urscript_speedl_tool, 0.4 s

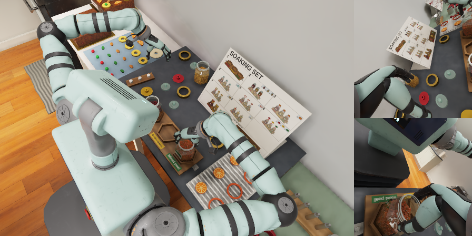R 56 789 385, 0 100 0, -96 0 27, 59, tips 12 6 105, 17 79 107, 4 76 105. L -69 692 755, 0 100 0, -100 0 7, 75, tips 12 5 104, 18 -83 105, 3 -83 105. Base. Camera 1745, 2 84 54, 100 -2 0

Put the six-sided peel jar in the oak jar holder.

speedl(in_tool([0.000, 0.000, 0.000, 0.00, 0.00, 0.00]), a=5) # right
rq_move(14) # right
set_thumb([0.002, -0.035, -0.003]) # right
set_index([0.000, 0.024, -0.005]) # right
set_middle([0.000, 0.018, 0.000]) # right
speedl(in_tool([0.000, 0.000, 0.000, 0.00, 0.00, 0.00]), a=5) # left
rq_move(16) # left
set_thumb([0.000, 0.000, 0.000]) # left
set_index([0.000, 0.000, 0.000]) # left
set_middle([0.000, 0.000, 0.000]) # left
set_base([0.000, 0.000, 0.000])
